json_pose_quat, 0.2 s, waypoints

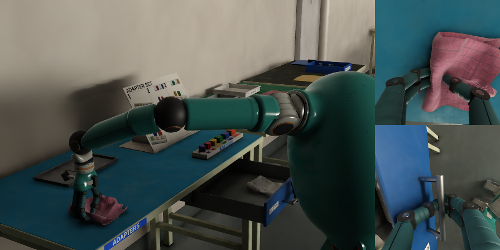R 299 -133 673, 43 19 -88, -81 -34 -48, 0, tips 0 -2 142, 12 9 146, -12 9 146. L 393 704 815, 2 -3 -100, 47 -88 4, 21, tips 0 18 143, 12 -20 145, -12 -20 144. Base. Camera -881 1238 1481, 78 -56 -28, -59 -81 -2
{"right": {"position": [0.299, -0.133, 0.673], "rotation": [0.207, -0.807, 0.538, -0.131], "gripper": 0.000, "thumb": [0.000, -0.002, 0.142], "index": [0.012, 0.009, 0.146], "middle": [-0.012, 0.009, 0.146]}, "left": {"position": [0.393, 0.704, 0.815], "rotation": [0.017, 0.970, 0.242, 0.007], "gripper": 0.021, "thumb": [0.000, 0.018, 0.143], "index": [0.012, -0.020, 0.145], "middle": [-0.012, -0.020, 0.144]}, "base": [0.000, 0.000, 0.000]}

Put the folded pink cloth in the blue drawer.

{"right": {"position": [0.297, -0.134, 0.679], "rotation": [0.206, -0.807, 0.538, -0.129], "thumb": [0.000, 0.013, 0.133], "index": [0.012, -0.007, 0.138], "middle": [-0.012, -0.008, 0.138]}, "left": {"position": [0.394, 0.700, 0.813], "rotation": [0.020, 0.970, 0.241, 0.007], "gripper": 0.000, "thumb": [0.000, 0.000, 0.136], "index": [0.012, -0.004, 0.141], "middle": [-0.012, -0.004, 0.140]}}
